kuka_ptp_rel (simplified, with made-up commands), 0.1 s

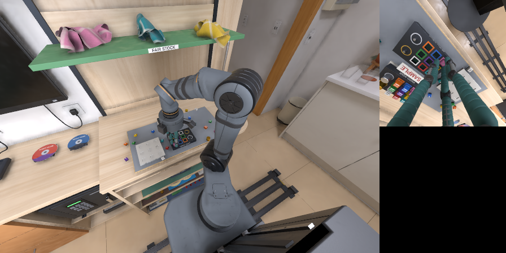R joints 25 -57 -8 125 -21 74 -81, 388 50 46, 0 0 -100, -100 -4 0, 18. Torso joints 609. Base. Head -24 48. Camera 11 136 582, 61 -28 -74, -41 -91 0

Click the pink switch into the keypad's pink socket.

PTP_REL {A1 -0.01, A2 -0.02, A3 0.09, A4 0.39, A5 0.20, A6 -0.61, A7 0.23}
GRIP(10.4)
